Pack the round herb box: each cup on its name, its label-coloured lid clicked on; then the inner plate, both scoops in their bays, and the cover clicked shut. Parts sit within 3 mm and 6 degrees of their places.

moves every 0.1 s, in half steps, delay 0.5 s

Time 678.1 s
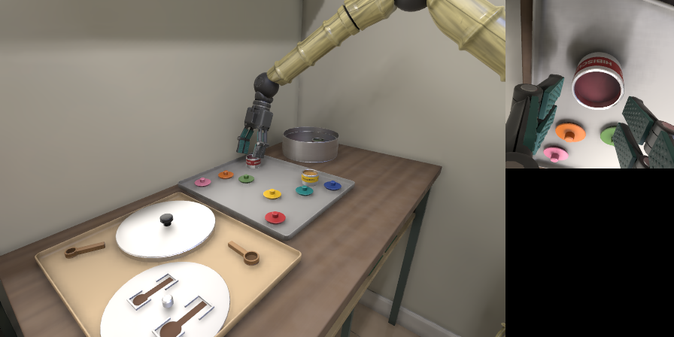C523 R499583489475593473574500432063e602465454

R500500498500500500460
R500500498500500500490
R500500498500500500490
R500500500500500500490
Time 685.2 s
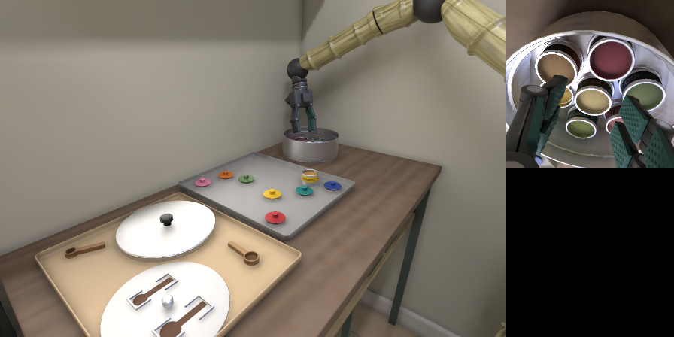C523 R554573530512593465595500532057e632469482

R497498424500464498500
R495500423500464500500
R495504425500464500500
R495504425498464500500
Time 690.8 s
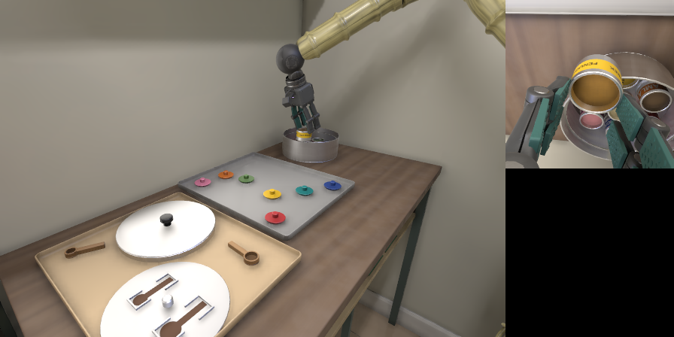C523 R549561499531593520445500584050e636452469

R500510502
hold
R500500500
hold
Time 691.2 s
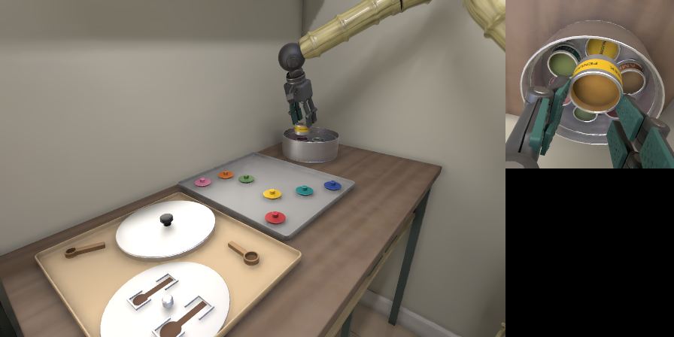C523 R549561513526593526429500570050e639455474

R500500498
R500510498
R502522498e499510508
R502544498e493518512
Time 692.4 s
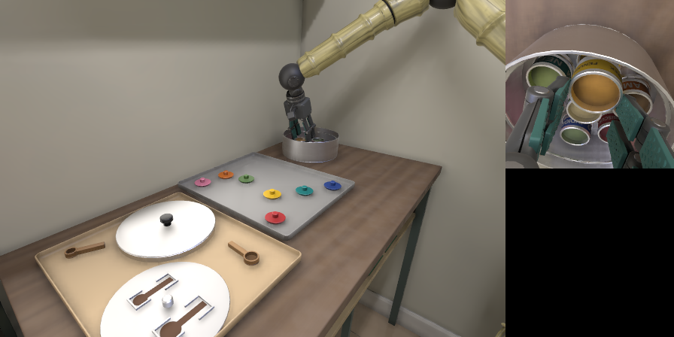C523 R549578514526593527427501568050e636462478

R500502500
hold
hold
R500498498500500500510
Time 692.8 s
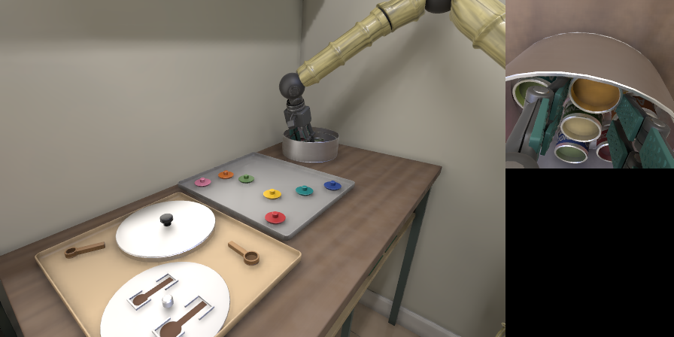C523 R549584514525593527427500568050e634464479

R500498498500500500506
hold
hold
R500494500
R500482498
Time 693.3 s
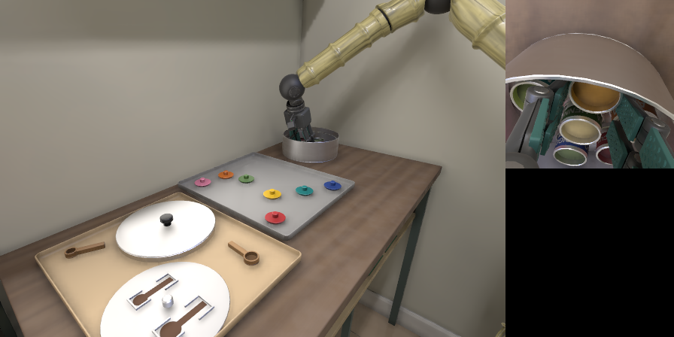C523 R549584514525593527427500568050e633465479

R498460494
R495436488e519476487
R486420469e516470479
R478422446500502500500e504466470
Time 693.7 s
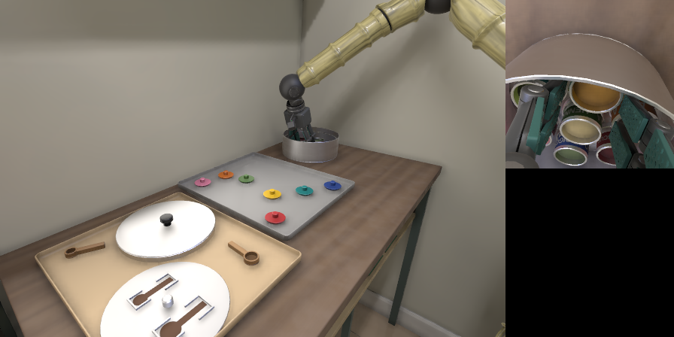C523 R549584514525593527427500568056e633465479

R467436424498510502469e488470465
R460464409494520506500e478480468
R457490403489528509500e472490474
R457510403489530511500e467498478
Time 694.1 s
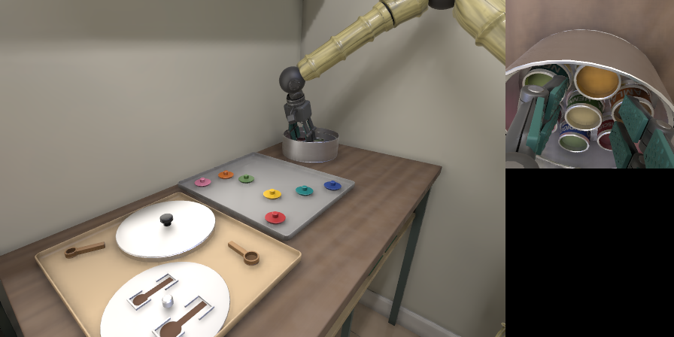C523 R549576513525593527427500568056e636461478

R457522403489530511500e465500480
R457530401491532511500e463502479
R457534401491532513500
R459536401491530513500
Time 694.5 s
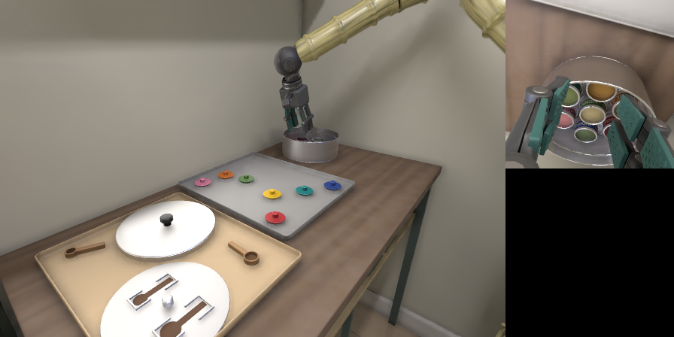C523 R542563498524594523432499573042e634455471

R459534403493530516500
R459536401493530516500e466500470
R461536405495530514500e466502470
R462538407495530514500
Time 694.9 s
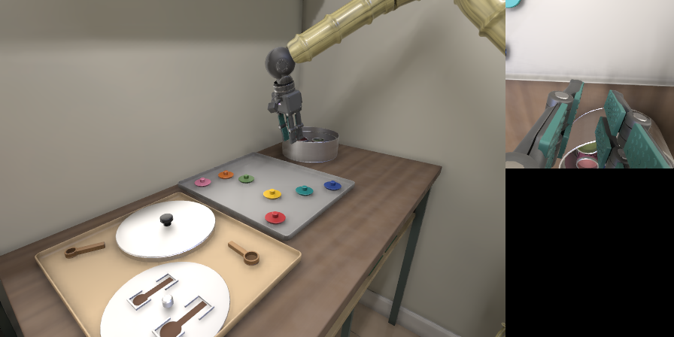C523 R532567477520597512450499587025e627454466

R466536415495526514500
R473534430497522512500
R479530450497518510500
R488526471499512508500
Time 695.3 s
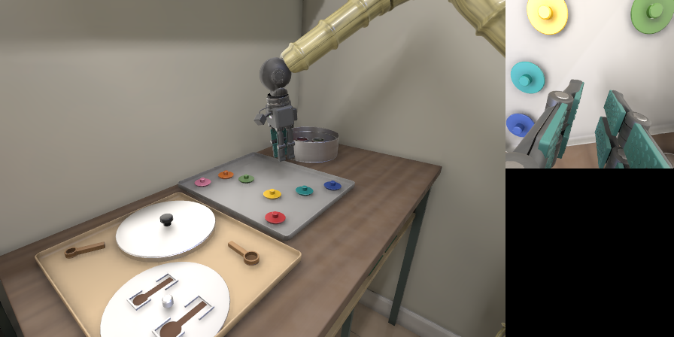C523 R523574456512599504471500596025e618454458

R495516488500506504500
hold
hold
R500500498
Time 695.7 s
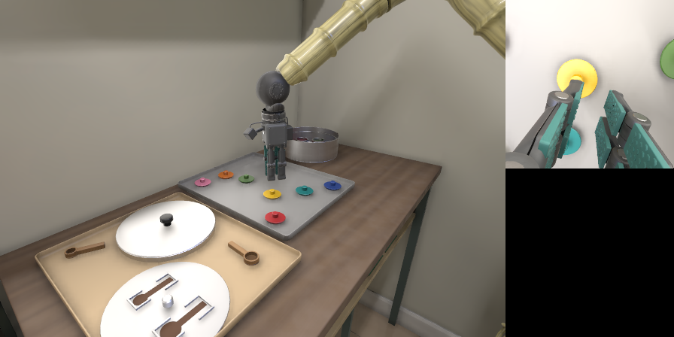C523 R516581439503600501490500599025e610453450

R500500498
hold
R500502500
R500506500
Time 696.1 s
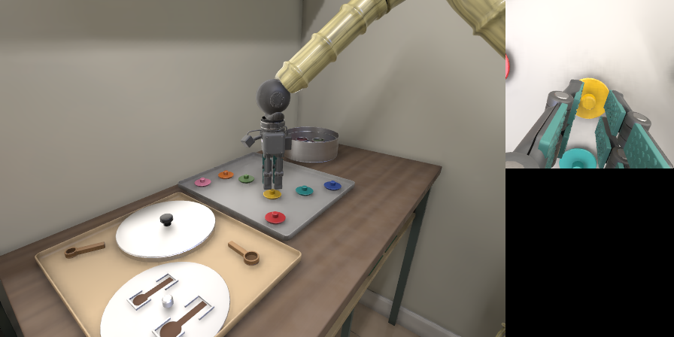C523 R514585435500600500495500600025e607453446

R500510498
R502518496
R502522496
R500518498
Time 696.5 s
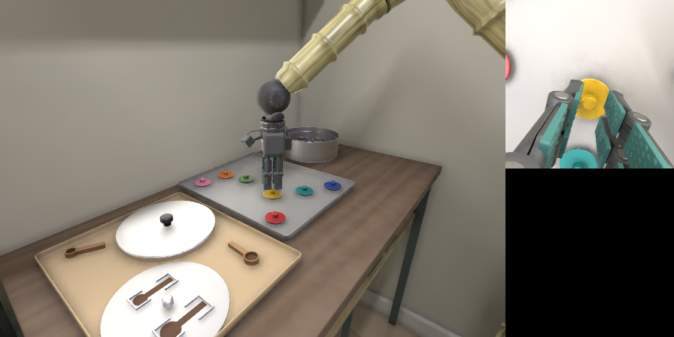C523 R514585435500600500495500600025e607453447

R500512500
R500506500
hold
R500500500500500500475
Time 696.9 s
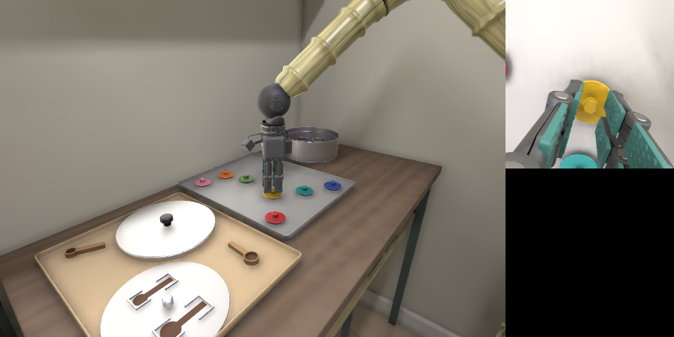C523 R514588434500600500495500600025e606454446

hold
hold
hold
hold
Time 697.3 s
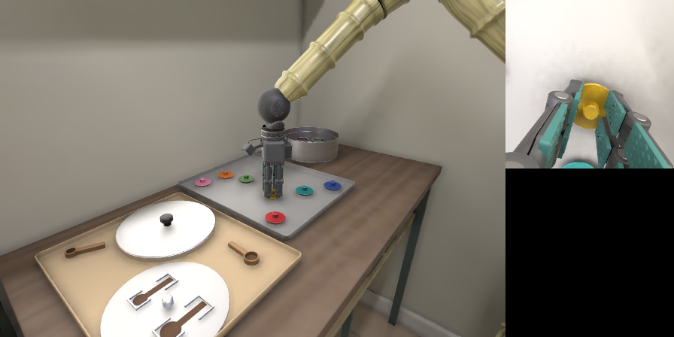C523 R514591434500600500495500600025e605456446

hold
R502490504
R505480510
R514468529e532490526
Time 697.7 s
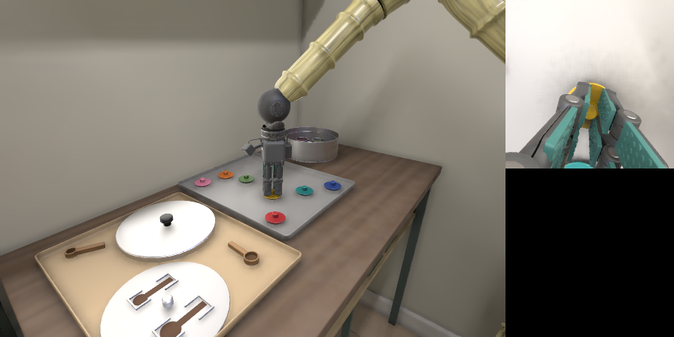C523 R514591434500600500495500600011e605456446

R521464550500502500500
R527462568500514500500
R531464576500526500500
R534466581500532500500
R536470585500536500500
